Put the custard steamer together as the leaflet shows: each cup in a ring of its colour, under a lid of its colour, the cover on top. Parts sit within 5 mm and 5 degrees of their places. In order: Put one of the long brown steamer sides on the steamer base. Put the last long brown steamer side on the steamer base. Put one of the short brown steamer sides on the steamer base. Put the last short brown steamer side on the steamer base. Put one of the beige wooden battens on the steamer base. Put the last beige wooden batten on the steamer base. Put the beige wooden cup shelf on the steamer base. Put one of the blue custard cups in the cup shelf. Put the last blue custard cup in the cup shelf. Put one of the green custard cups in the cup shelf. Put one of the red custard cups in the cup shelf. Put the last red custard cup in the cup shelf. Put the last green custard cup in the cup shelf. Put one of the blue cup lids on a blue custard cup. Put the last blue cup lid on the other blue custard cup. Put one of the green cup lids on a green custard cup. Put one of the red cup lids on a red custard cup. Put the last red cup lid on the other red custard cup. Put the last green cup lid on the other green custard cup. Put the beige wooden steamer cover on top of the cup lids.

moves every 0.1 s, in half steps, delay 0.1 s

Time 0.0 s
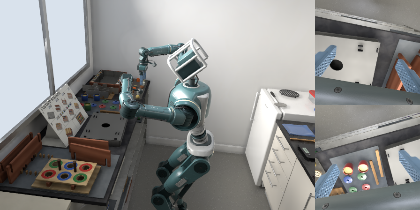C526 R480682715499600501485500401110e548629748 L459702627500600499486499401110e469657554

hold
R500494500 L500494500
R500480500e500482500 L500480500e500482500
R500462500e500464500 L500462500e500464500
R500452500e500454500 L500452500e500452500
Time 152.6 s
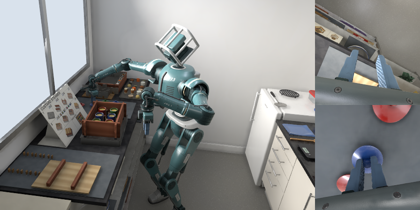C526 R379751754499600500442500582013e447670773 L492692555501600500520500402035e563657547

R507406482
R510402465
R516408451
R521420434
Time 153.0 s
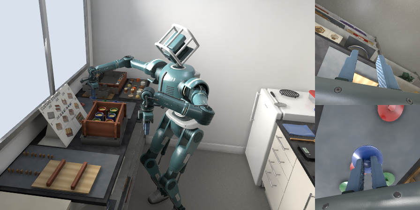C526 R381732749499600500442499582013e450666777 L492692555501600500520499402035e563657547

R526434421
R529448410
R529460404
R530468400e473492473 Le499500501
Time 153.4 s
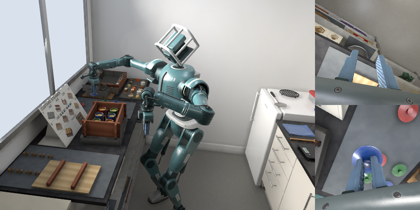C526 R386719732499600500442499582013e449664776 L492692555501600500520499402035e563657547

R530470400
R531470401
R533472400
R533470400
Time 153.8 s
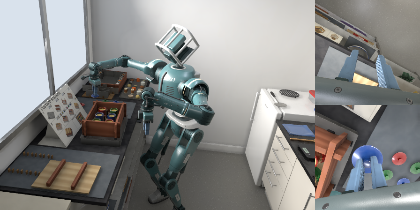C526 R393713711499600500442499582013e443663769 L492692555501600500520499402035e563657547

R531470398
R531470401
R530472400
R530470400
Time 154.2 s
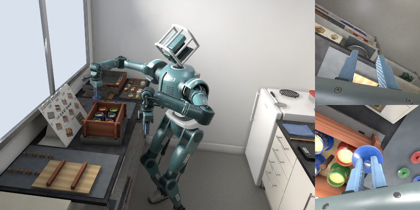C526 R400706690499600500442500582013e435663758 L492692555501600500520499402035e563657547

R533472400e471484428
R531476401e475484426
R530488405499500501500e479488425
R524518425
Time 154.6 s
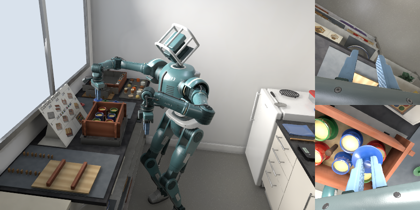C526 R406701669499600500442500582013e429660742 L492692555501600500520499402035e563657547

R516546451
R507558476
R503552492
R501530499
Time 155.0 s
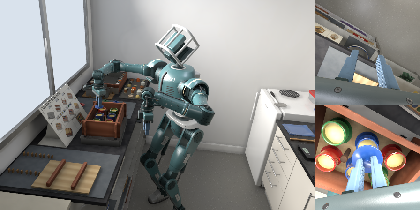C526 R409710660499600500442500582013e427662733 L492692555501600500520500402035e563657547

hold
hold
hold
R499516501
R497532503500500497500
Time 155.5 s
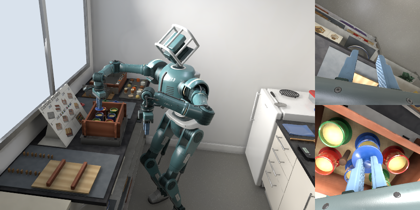C526 R409713660499600499442500582013e427664733 L492692555501600500520500402035e563657547

R499542504
R499538501
R500532500
R500522500
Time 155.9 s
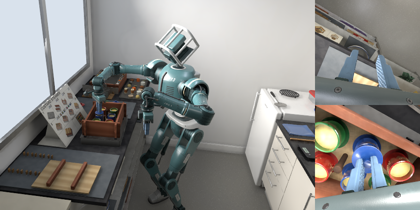C526 R409721661500600499442501582013e427668733 L492692555501600500520500402035e563657547

R500512500
R500504500500500500516
hold
hold
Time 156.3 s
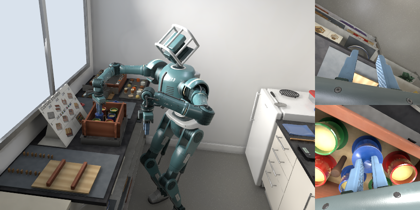C526 R409723661500600500442500582020e427668733 L492692555501600500520500402035e563657547

hold
hold
hold
R501476501
R501450507500500500507
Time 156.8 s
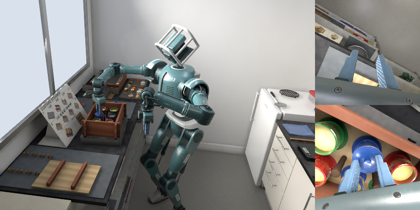C526 R409723661500600500442500582029e427668733 L492692555501600500520500402035e563657547

R503436528
R508444557
R511470585
R512496603
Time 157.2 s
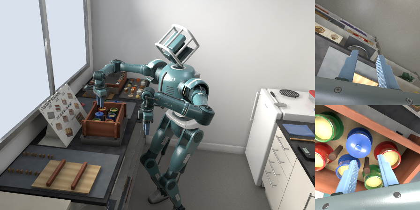C526 R410711671500600499442500582036e429664744 L492692555501600500520500402035e563657547

R515514612
R515516612
R515516612
R515516612
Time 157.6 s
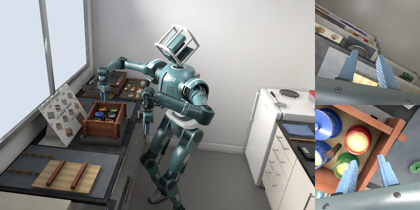C526 R413713692500600499442500582036e436664760 L492692555501600500520500402035e563657547

R515516612
R515516612
R514516610
R514516610
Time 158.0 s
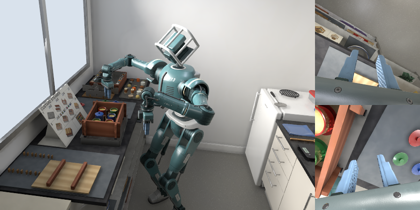C526 R416716715500600500442500582036e451664778 L492692555501600500520500402035e563657547

R514516610
R515516612e586490550
R515516612
R514516610
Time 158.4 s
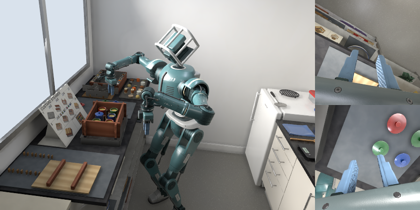C526 R419720739500600500442500582036e469661790 L492692555501600500520500402035e563657547

R517520610
R514524608
R512540598e555496513
R512558583e540504509
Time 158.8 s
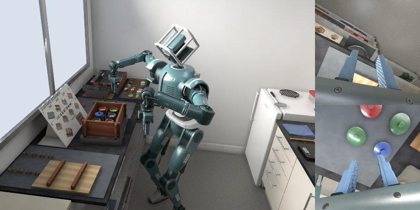C526 R422726764500600500442500582036e488658797 L492692555501600500520500402035e563657547

R507574558
R504582535
R503574517
R501556507
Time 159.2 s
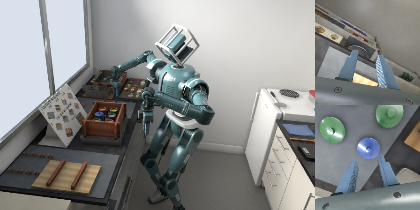C526 R423740773500600500442500581036e489659797 L492692555501600500520500402035e563657547

R500532500
hold
hold
R500498500
